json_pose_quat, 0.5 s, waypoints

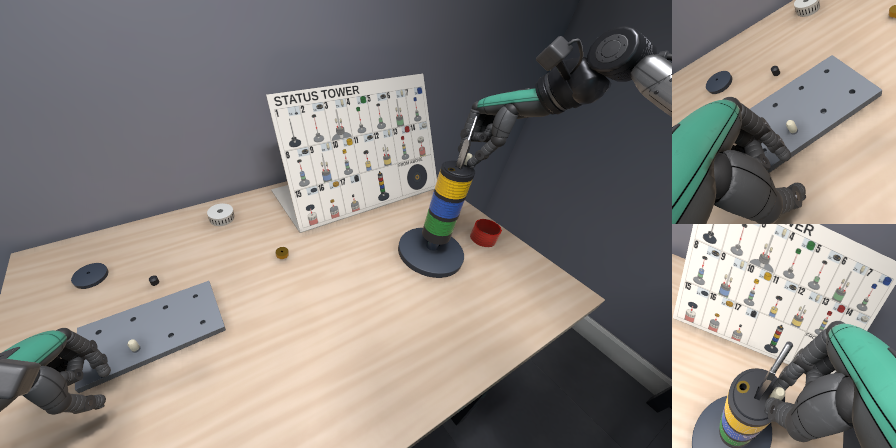R 587 -371 992, -5 29 -96, 98 21 1, 0, tips 17 35 124, 16 56 125, 7 45 63, -10 43 56, -22 42 51. L 395 218 826, 3 -29 -96, -100 -9 0, 13, tips 15 -27 125, 15 -66 125, 7 -44 74, -10 -40 66, -22 -39 59. Base. Head -14 31. Camera 163 -20 1256, 73 -20 -66, -23 -97 4
{"right": {"position": [0.587, -0.371, 0.992], "rotation": [0.110, -0.620, -0.771, -0.098], "gripper": 0.000, "thumb": [0.017, 0.035, 0.124], "index": [0.016, 0.056, 0.125], "middle": [0.007, 0.045, 0.063], "ring": [-0.010, 0.043, 0.056], "little": [-0.022, 0.042, 0.051]}, "left": {"position": [0.395, 0.218, 0.826], "rotation": [0.100, 0.731, -0.666, 0.109], "gripper": 0.013, "thumb": [0.015, -0.027, 0.125], "index": [0.015, -0.066, 0.125], "middle": [0.007, -0.044, 0.074], "ring": [-0.010, -0.040, 0.066], "little": [-0.022, -0.039, 0.059]}, "base": [0.000, 0.000, 0.000], "head": [-0.236, 0.543]}

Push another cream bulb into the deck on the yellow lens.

{"right": {"position": [0.588, -0.371, 0.992], "rotation": [0.113, -0.620, -0.771, -0.092], "gripper": 0.005, "thumb": [0.017, 0.032, 0.124], "index": [0.017, 0.060, 0.126], "ring": [-0.010, 0.043, 0.057], "little": [-0.021, 0.042, 0.051]}, "left": {"position": [0.396, 0.218, 0.826], "rotation": [0.100, 0.731, -0.666, 0.108], "index": [0.016, -0.066, 0.125], "little": [-0.021, -0.039, 0.059]}}
